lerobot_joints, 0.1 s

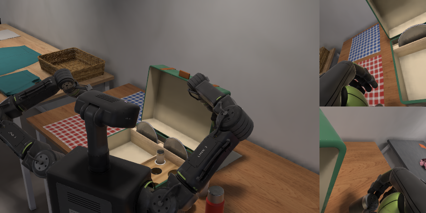R joints 137 26 -121 85 -81 107 -62, 504 -237 260, 1 0 -100, 25 -97 0, 26, tips 15 26 124, 21 68 125, 4 66 125, -13 61 121, -28 63 109. L joints 137 77 -101 119 92 -89 42, 398 330 244, -1 0 -100, -100 -1 1, 31, tips 15 -24 124, 21 -69 126, 4 -70 125, -12 -71 122, -28 -72 109. Torso joints 286. Base. Camera -748 -580 1021, 80 39 -46, 45 -89 1
{"right_j1.pos": 136.6, "right_j2.pos": 26.1, "right_j3.pos": -121.2, "right_j4.pos": 85.0, "right_j5.pos": -81.4, "right_j6.pos": 107.2, "right_j7.pos": -62.5, "right_grip.pos": 27, "right_thumb_x.pos": 14.6, "right_thumb_y.pos": 26.4, "right_thumb_z.pos": 124.1, "right_index_x.pos": 20.9, "right_index_y.pos": 67.6, "right_index_z.pos": 125.3, "right_middle_x.pos": 4.3, "right_middle_y.pos": 66.4, "right_middle_z.pos": 125.1, "right_ring_x.pos": -12.7, "right_ring_y.pos": 60.9, "right_ring_z.pos": 121.3, "right_little_x.pos": -27.9, "right_little_y.pos": 63.3, "right_little_z.pos": 108.9, "left_j1.pos": 137.5, "left_j2.pos": 76.8, "left_j3.pos": -101.0, "left_j4.pos": 119.0, "left_j5.pos": 91.7, "left_j6.pos": -88.9, "left_j7.pos": 42.3, "left_grip.pos": 32, "left_thumb_x.pos": 15.0, "left_thumb_y.pos": -23.8, "left_thumb_z.pos": 124.5, "left_index_x.pos": 21.3, "left_index_y.pos": -69.3, "left_index_z.pos": 125.7, "left_middle_x.pos": 4.0, "left_middle_y.pos": -70.1, "left_middle_z.pos": 125.5, "left_ring_x.pos": -12.5, "left_ring_y.pos": -70.6, "left_ring_z.pos": 121.8, "left_little_x.pos": -27.8, "left_little_y.pos": -71.9, "left_little_z.pos": 109.5, "t1.pos": 285.9, "forward.pos": 0.0, "left.pos": 0.0, "turn_left.pos": 0.0}

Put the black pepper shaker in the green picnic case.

{"right_j1.pos": 138.2, "right_j2.pos": 21.0, "right_j3.pos": -119.1, "right_j4.pos": 88.7, "right_j5.pos": -76.7, "right_j6.pos": 105.6, "right_j7.pos": -59.1, "right_grip.pos": 11, "right_thumb_x.pos": 16.3, "right_thumb_y.pos": 46.4, "right_thumb_z.pos": 118.1, "right_index_x.pos": 20.2, "right_index_y.pos": 55.0, "right_index_z.pos": 121.5, "right_middle_x.pos": 4.8, "right_middle_y.pos": 59.5, "right_middle_z.pos": 122.4, "right_ring_x.pos": -12.7, "right_ring_y.pos": 60.8, "right_ring_z.pos": 121.3, "right_little_x.pos": -27.8, "right_little_y.pos": 64.1, "right_little_z.pos": 108.9, "left_j1.pos": 137.5, "left_j2.pos": 76.9, "left_j3.pos": -101.0, "left_j4.pos": 119.1, "left_j5.pos": 91.7, "left_j6.pos": -88.9, "left_j7.pos": 42.3, "left_grip.pos": 32, "left_thumb_x.pos": 14.8, "left_thumb_y.pos": -23.5, "left_thumb_z.pos": 124.5, "left_index_x.pos": 21.2, "left_index_y.pos": -69.5, "left_index_z.pos": 125.6, "left_middle_x.pos": 4.0, "left_middle_y.pos": -70.1, "left_middle_z.pos": 125.5, "left_ring_x.pos": -12.5, "left_ring_y.pos": -70.7, "left_ring_z.pos": 121.8, "left_little_x.pos": -27.7, "left_little_y.pos": -71.8, "left_little_z.pos": 109.5, "t1.pos": 286.4, "forward.pos": -0.1, "left.pos": 0.0, "turn_left.pos": 0.0}
